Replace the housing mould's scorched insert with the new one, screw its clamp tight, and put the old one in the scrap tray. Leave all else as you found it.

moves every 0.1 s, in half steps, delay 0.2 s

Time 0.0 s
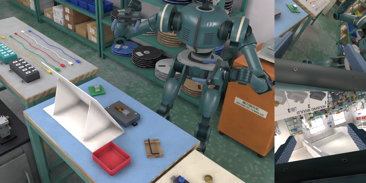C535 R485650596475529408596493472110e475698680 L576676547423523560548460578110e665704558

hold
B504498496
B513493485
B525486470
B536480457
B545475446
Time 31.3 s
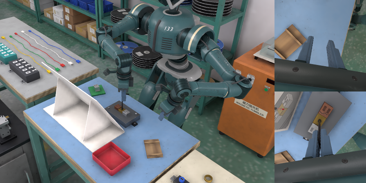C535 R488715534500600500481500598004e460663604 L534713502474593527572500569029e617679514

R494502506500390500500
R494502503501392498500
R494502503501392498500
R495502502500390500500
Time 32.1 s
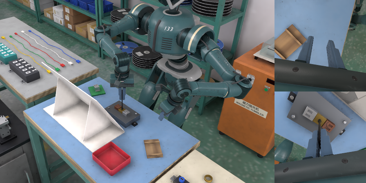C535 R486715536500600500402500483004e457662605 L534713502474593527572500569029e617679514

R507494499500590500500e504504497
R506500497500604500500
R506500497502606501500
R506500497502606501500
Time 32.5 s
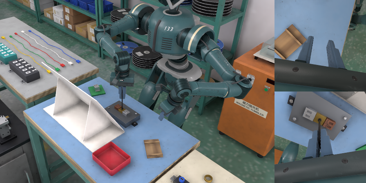C535 R487713536500600500404500528004e458662605 L534713502474593527572500569029e617679514

R505500496500608500500
R503500495500608500500
R502500492499606502500
R502500492499606502500
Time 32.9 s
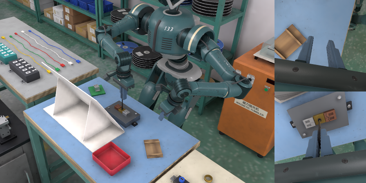C535 R488713535500600500454500589004e459662604 L534713502474593527572500569029e617679514

R499500493500608500500
R497500494500606500500e505506496
R497500494500608500500 Le498500499
R497500494500608500500e503504499
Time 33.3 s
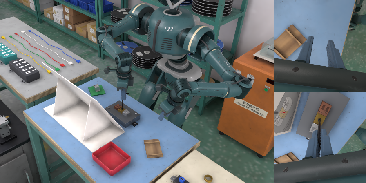C535 R488713533500600500532500595004e461663603 L534713502474593527572500569029e617679514

R496498495499606502500
R493502496501606503500
R492500498500608500500
R493500501500608500500
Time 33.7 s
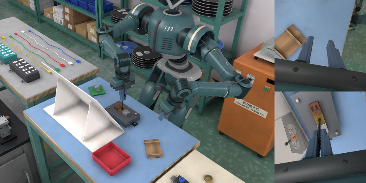C535 R487713532500600500590500543004e461663602 L534713502474593527572500569029e617678514

R493500501500606500500
R495500502500606500500
R494500503502606501500e499510502
R494500506502608501500
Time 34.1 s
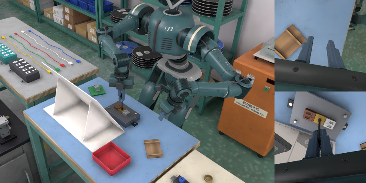C535 R485713532500600500593500464004e460664603 L534713502474593527572500569029e617678514

R494500506500608500500
R496500507499606502500
R499500506502606501500
R501500507502608501500
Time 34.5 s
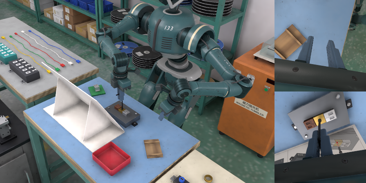C535 R484713533500600500538500408004e459665604 L534713502474593527572500569029e617678514

R501500507500600500500
R500502504500562500500
R499504502500522500500
R500506500
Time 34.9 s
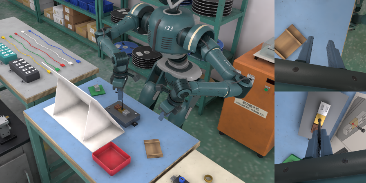C535 R484713535500600500466500406004e458666605 L534713502474593527572500569029e617678514

R500510500
hold
hold
hold
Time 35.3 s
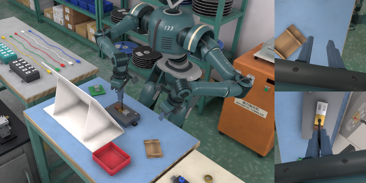C535 R484715535500600500462500407005e458667605 L534713502474593527572500569029e617678514

R499502497500454500500
R499502493500408500500
R499502493500392500500
R502502492500392500500
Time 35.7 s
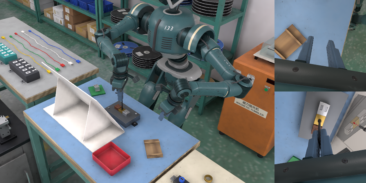C535 R484715534500600500495500400004e459666604 L534713502474593527572500569029e617678514

R504502493500390500500
R506502494500392500500
R506502494500392500500
R506502497500390500500
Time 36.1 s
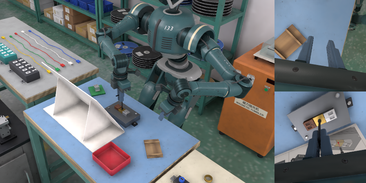C535 R485715532500600500569500428004e460665603 L534713502474593527572500569029e617678514

R508502498499390497500
R507502499499392497500
R507502499500392500500
R508502502500390500500
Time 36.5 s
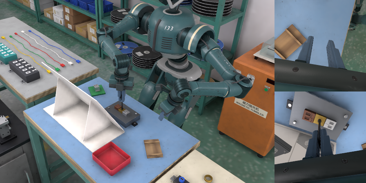C535 R486715532500600500600500501004e461664603 L534713502474593527572500569029e617678514

R507502504500390500500
R506502506501392498500e497506501
R504502505501392498500 Le498506499
R503502506501392498500
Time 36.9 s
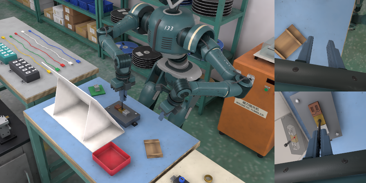C535 R488715532500600500567500574004e461663603 L534713502474593527572500569029e617679514

R502502508500392500500
R501502507500392500500
R499502506501390498500
R498502508501390498500
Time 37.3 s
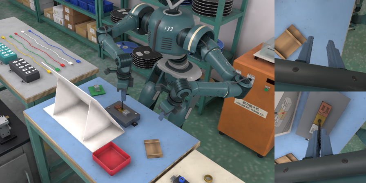C535 R488715534499600500492500600004e460663603 L534713502474593527572500569029e617679514

R496502507500392500500
R494502506500392500500
R494502503501392498500
R494502503501390498500
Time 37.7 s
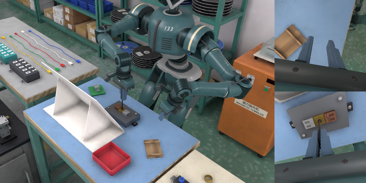C535 R487715535500600500422500562004e458662605 L534713502474593527572500569029e617679514

R493502501500390500500
R493500501500400500500
R496496500500446500500
R500490500500500500500
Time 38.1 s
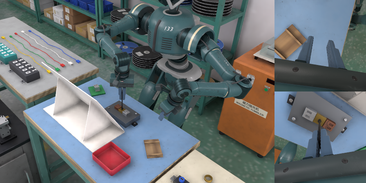C535 R486715536500600500401500487004e457662605 L534713502474593527572500569029e617679514

R504488500502554501500
R507494499502590501500e505502496
R508500498499604502500
R506500497499608502500
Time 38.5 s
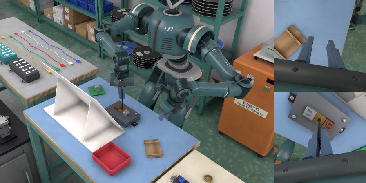C535 R487713536500600500402500518004e458661605 L534713502474593527572500569029e617679514

R506498497500606500500
R505500496500606500500
R504502493500608500500
R502502492500608500500
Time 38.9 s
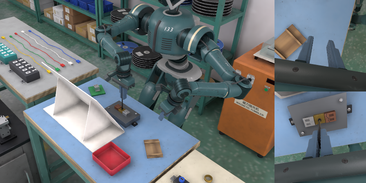C535 R488713535500600500445500583004e459662604 L534713502474593527572500569029e617679514

R501500494500608500500e507508495 Le500498500
R499500493499606502500
R497500494499606502500
R497500494500606500500
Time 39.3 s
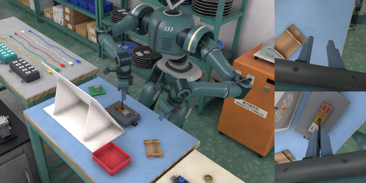C535 R488713533500600500522500597004e460663603 L534713502474593527572500569029e617679514

R497498494500608500500
R496500495500608500500
R493500496500608500500
R492500498500606500500
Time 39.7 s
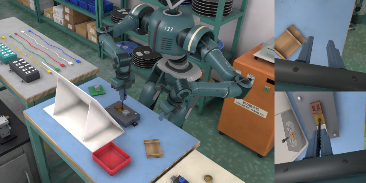C535 R487713532500600500586500551004e461663603 L534713502474593527572500569029e617679514

R494500499502606501500
R493500501502606501500
R494500503499606502500
R494500503499608502500
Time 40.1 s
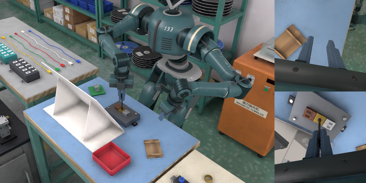C535 R486713532500600500596500474004e461663603 L534713502474593527572500569029e617679514

R495500504500606500500e496512503
R494500506502608501500
R496500507502608501500
R498500508500606500500
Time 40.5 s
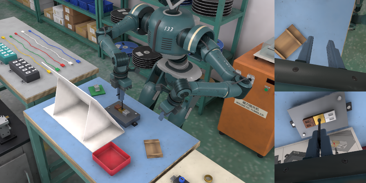C535 R484713533500600500547500412004e460664604 L534713502474593527572500569029e617679514

R501500507500606500500
R501500507500598500500
R500502504500562500500
R499504502500522500500
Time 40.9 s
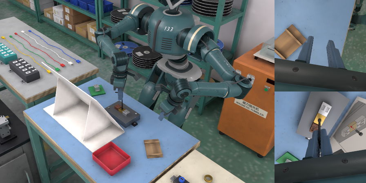C535 R484713534500600500472500404004e458665605 L534713502474593527572500569029e617679514

R500506500500504500500
R500510500
hold
R500502500
